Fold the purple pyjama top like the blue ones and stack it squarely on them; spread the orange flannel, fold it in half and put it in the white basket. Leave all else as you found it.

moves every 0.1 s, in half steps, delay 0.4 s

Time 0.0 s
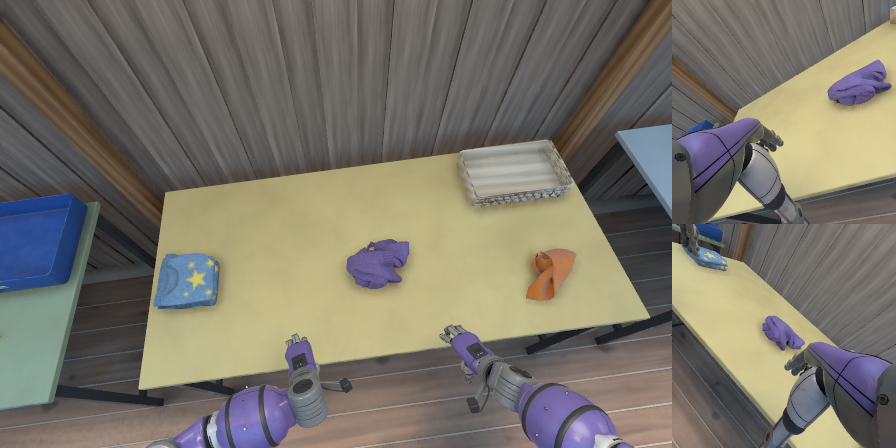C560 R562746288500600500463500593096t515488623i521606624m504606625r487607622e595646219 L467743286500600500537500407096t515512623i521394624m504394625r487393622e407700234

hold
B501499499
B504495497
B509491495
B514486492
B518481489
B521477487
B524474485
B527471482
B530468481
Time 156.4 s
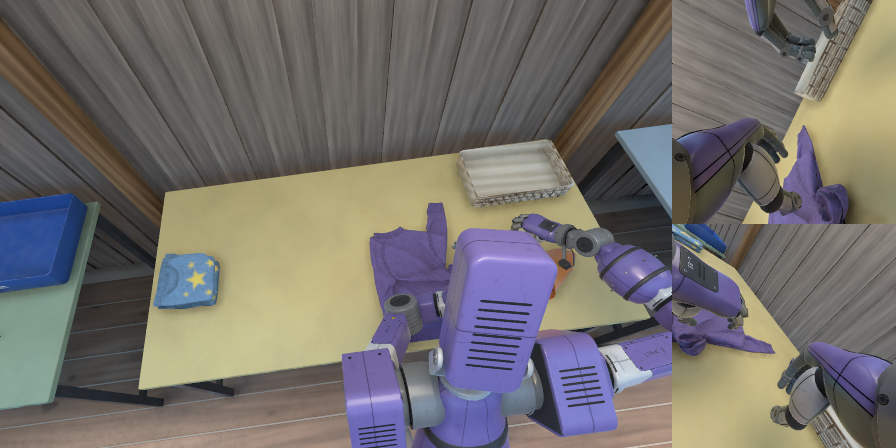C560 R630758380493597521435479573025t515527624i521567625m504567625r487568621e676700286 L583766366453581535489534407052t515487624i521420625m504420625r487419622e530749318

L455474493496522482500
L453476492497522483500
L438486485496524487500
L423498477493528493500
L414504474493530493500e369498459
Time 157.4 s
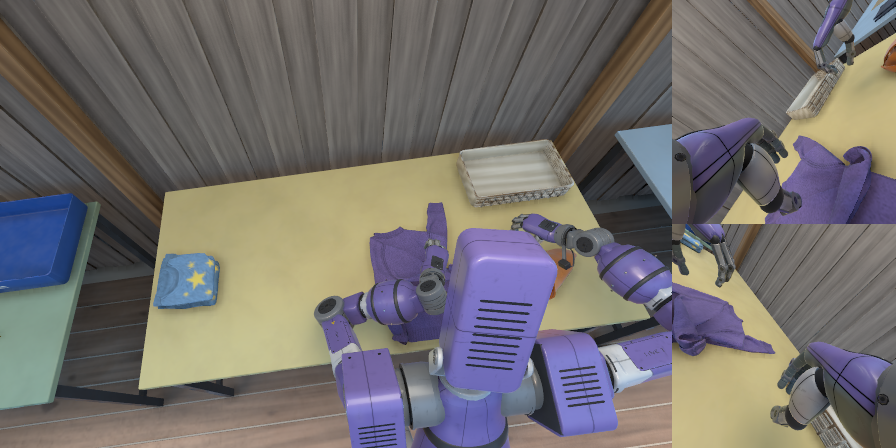C560 R630758380492597521435479573025t515527624i521567625m504567625r487568621e676700286 L555756359495592538458533415052t515487624i521420625m504420625r487419622e479753316

L414504477493532493500e392408399
L414504477493532493500e411398399
L414504477493530493500e432394407
L417504480494528494500e453406420
L420504483494526494500
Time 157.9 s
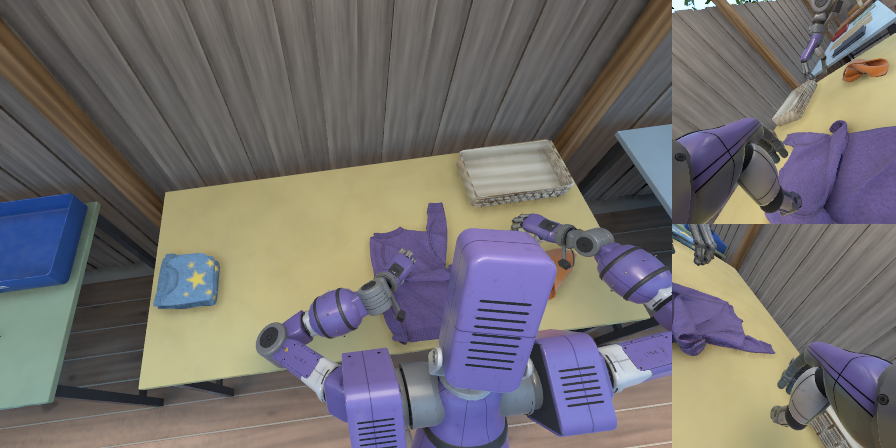C560 R630758380493597521435479573025t515527624i521567625m504567625r487568621e676700286 L532757352511594532436531430052t515487624i521420625m504420625r487419622e444741294

L421504484494526494500
L421504482493528493500
L417504480492530494500
L434502483494526494500
L468502492
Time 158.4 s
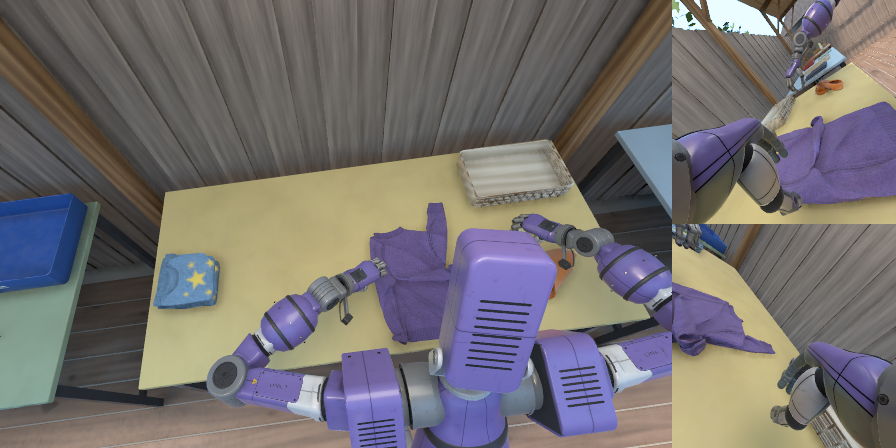C560 R630758380493597521435479573025t515527624i521567625m504567625r487568621e676700286 L510757345523595523420532449052t515487624i521420625m504420625r487419622e427716271

hold
L500502500
hold
R500494500 L500496500
R500480500e500482497 L499480501e503496497
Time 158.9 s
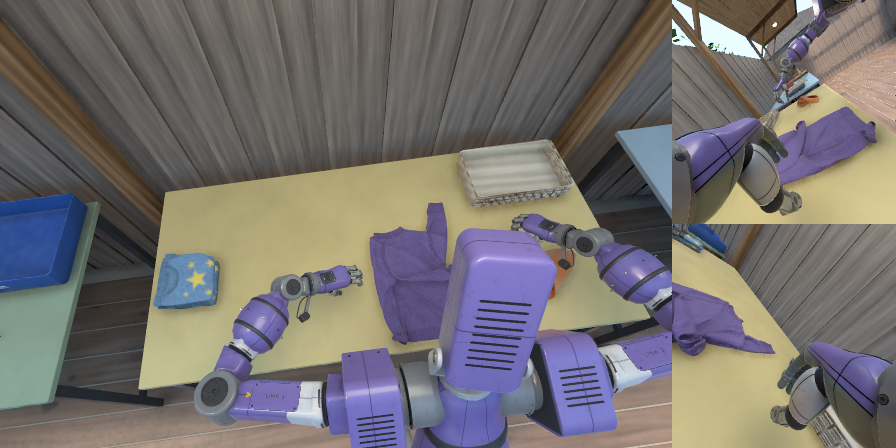C560 R630758380493597521435479573025t515527624i521567625m504567625r487568621e676700286 L494758341532594513413535465052t515487624i521420625m504420625r487419622e425709263

R500460500e500468497 L499462501e503488494
R501450501503502500500e500464494 L500454500500500500500e503480494
R500448500e500468494 L500448500e503484494
R500456500500500500500e500474497 L501456499e506492494
R500468500e500482500 L501466499e509500495
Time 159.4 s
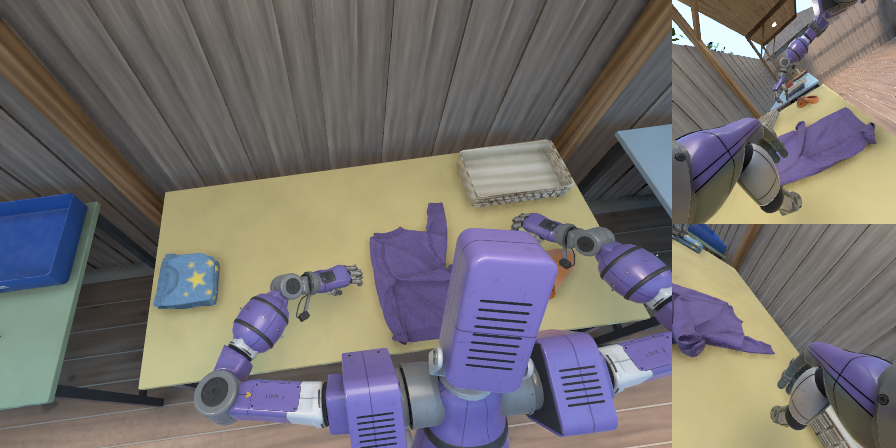C560 R630756380493597521435479573025t515527624i521567625m504567625r487568621e676698286 L494755341532594513413534465052t515487624i521420625m504420625r487419622e426708263

R500480500e499490499 L500478500e513510496
R500496500497500500500 L500496500e513524499
R500506497 Le507522499
hold
hold
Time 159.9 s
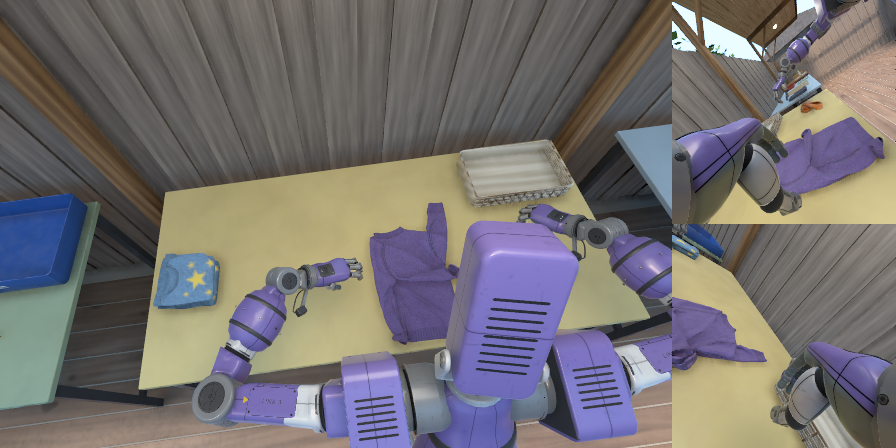C560 R630743380493597522435479573025t515527624i521567625m504567625r487568621e676690285 L494743341532594513413534466052t515487624i521420625m504420625r487419622e427705262

hold
L526518481497506508500t500496500i500504500m500504500r500504500
L553536460494510520500t500494500i500505500m500505500r500505500
L566540453494512523500i500505500m500505500r500505500
L567540452494512523500t500495500i500504500m500504500r500504500
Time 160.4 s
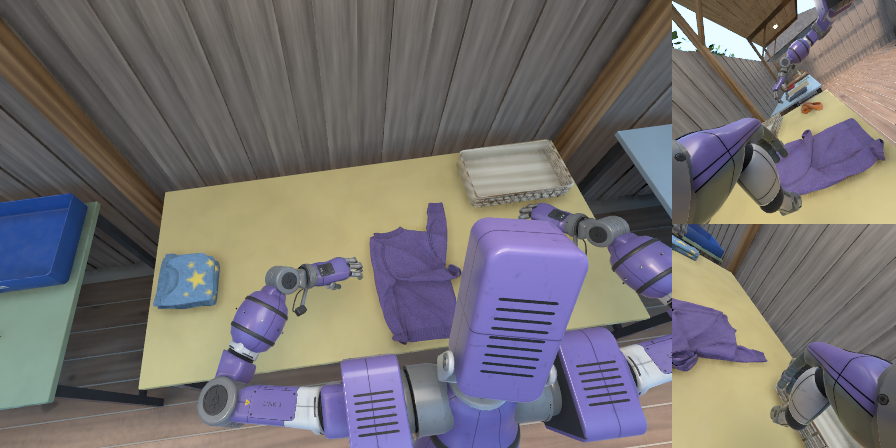C560 R630743379493598521435480574025t515527624i521567625m504567625r487568621e676691285 L494743341532594513413534465052t515487624i521420625m504420625r487419622e428709261

L565542452494512523500t500494499i500504500m500502500
L565542452494512523500t500499500i500502500m500502500
L565542452493512521500t500496500i500503500m500502500
L566542450494512523500t500501500i499500500m500501500
L565542452494512523500
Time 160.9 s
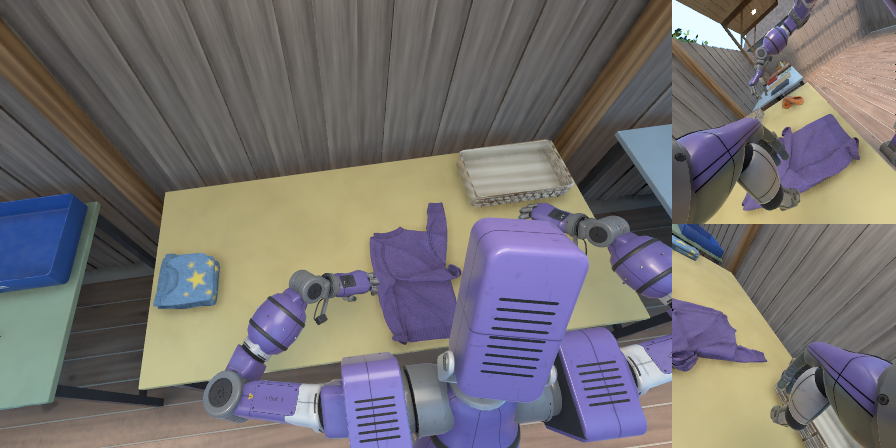C560 R630743380493598521435480574025t515527624i521567625m504567625r487568621e676691285 L506751331518598506406519472041t515481624i521425625m504425625r487425622e430713265

L562540455495512521500i500499500
L550534463497510517500
L537528470498506513500
L529526475498504510500
L527526474498504510500
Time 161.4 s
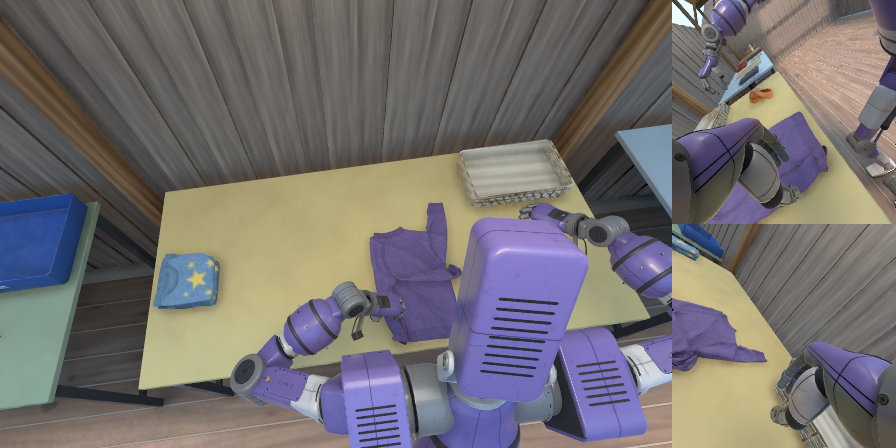C560 R630743380493598521435480574025t515527624i521567625m504567625r487568621e676691285 L522763318497600500402497482036t515478624i521428625m504427625r487426622e440729276

L529526475498502510500
L529526475498502510500
L517526483
L506522494499502501500
L500522500
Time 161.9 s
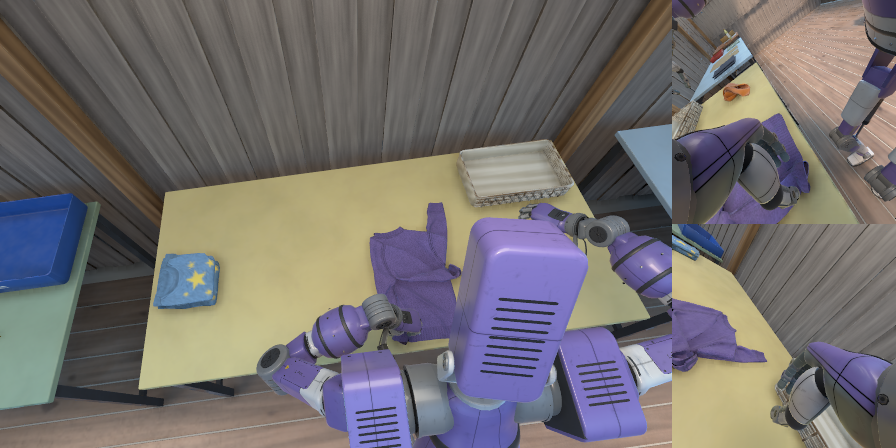C560 R630743380493598521435480573025t515527624i521567625m504567625r487568621e676691285 L533772308483599498402483488037t515479624i521427625m504427625r487426622e453742282

L499522501
L500522500
L500520500
hold
hold
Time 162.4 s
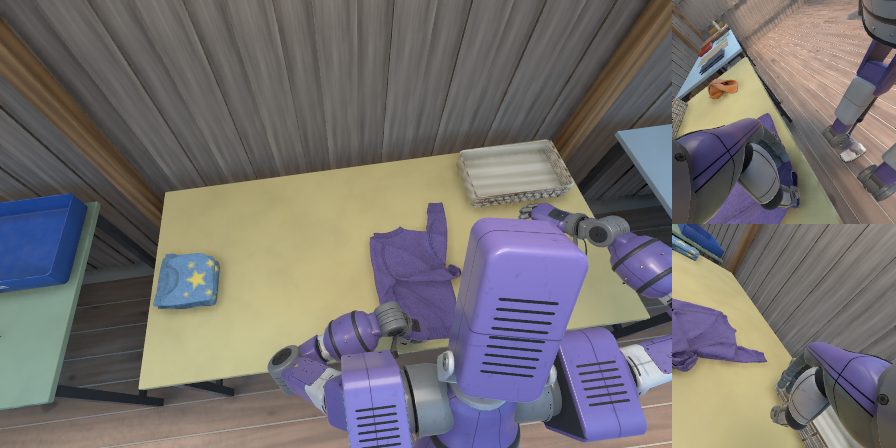C560 R630743380493598521435479573025t515527624i521567625m504567625r487568621e676691285 L536778306479598497403479490037t515479624i521427625m504427625r487426622e455744281

L500500500
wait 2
L497502506
L494504511
L496502510
hold
